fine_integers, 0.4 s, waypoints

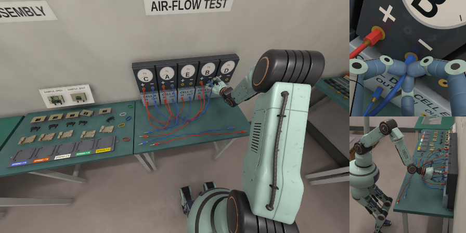R 666 -168 164, 94 13 -31, 16 -98 7, 3, tips 0 -10 133, 6 4 131, -10 5 133. Base. Head -10 54. Camera 45 197 693, 58 -10 -81, -17 -98 0
66578,-16841,16358,-24975,-2745,-18242,304,0,-1028,13259,609,362,13128,-981,542,13272,0,0,0,-1746,9426

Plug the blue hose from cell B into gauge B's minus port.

65934,-16868,16155,-24981,-2761,-18233,0,0,-576,12956,231,116,12833,-251,158,12863,-12,0,0,-1769,9402
